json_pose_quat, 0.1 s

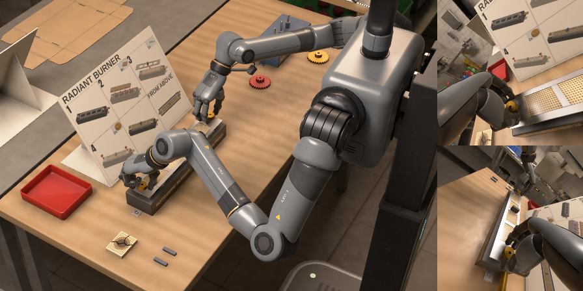R 517 -46 906, 2 0 -100, 25 97 0, 30, tips 17 23 123, 26 70 125, 6 70 125, -13 40 66. L 541 294 906, 0 -2 -100, -98 -20 0, 30, tips 17 -23 123, 26 -70 125, 6 -70 124, -13 -40 67. Camera -266 1338 2277, 35 -64 -69, -88 -48 0
{"right": {"position": [0.517, -0.046, 0.906], "rotation": [0.008, 0.126, 0.992, -0.002], "gripper": 0.030, "thumb": [0.017, 0.023, 0.123], "index": [0.026, 0.070, 0.125], "middle": [0.006, 0.070, 0.125], "ring": [-0.013, 0.040, 0.066]}, "left": {"position": [0.541, 0.294, 0.906], "rotation": [0.005, 0.775, -0.632, 0.007], "gripper": 0.030, "thumb": [0.017, -0.023, 0.123], "index": [0.026, -0.070, 0.125], "middle": [0.006, -0.070, 0.124], "ring": [-0.013, -0.040, 0.067]}}

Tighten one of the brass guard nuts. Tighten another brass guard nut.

{"right": {"position": [0.517, -0.046, 0.907], "rotation": [0.004, -0.078, 0.997, -0.001], "gripper": 0.031, "thumb": [0.017, 0.023, 0.124], "ring": [-0.013, 0.041, 0.066]}, "left": {"position": [0.542, 0.294, 0.907], "rotation": [0.003, 0.887, -0.461, 0.007], "gripper": 0.031, "thumb": [0.017, -0.024, 0.124]}}
